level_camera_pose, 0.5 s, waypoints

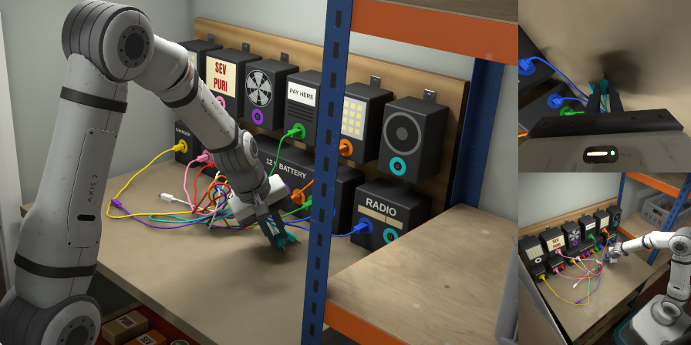R 60 639 1168, 39 88 26, -86 45 -23, 15. Camera 667, 2 40 92, 100 -4 0
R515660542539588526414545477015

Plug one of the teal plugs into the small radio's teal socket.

R518653531519597515416524452000
